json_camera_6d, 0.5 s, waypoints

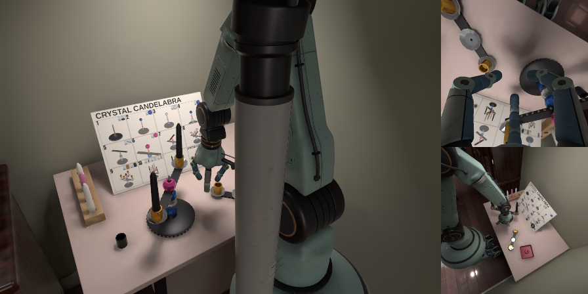R -40 109 904, -8 79 61, -89 22 -40, 49, tips 0 -33 146, 28 16 146, -28 16 146. Base. Camera 769, 7 -80 -59
{"arm": {"position": [-0.040, 0.109, 0.904], "rotation": [0.449, 0.576, -0.683, -0.890, 0.217, -0.402], "gripper": 0.049, "thumb": [0.000, -0.033, 0.146], "index": [0.028, 0.016, 0.146], "middle": [-0.028, 0.016, 0.146]}, "base": [0.000, 0.000, 0.000]}

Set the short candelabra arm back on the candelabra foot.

{"arm": {"position": [-0.007, 0.124, 1.020], "rotation": [0.776, 0.418, -0.471, -0.626, 0.429, -0.651], "gripper": 0.049, "thumb": [0.000, -0.033, 0.146], "index": [0.028, 0.015, 0.146], "middle": [-0.028, 0.017, 0.146]}, "base": [0.000, 0.000, 0.000]}
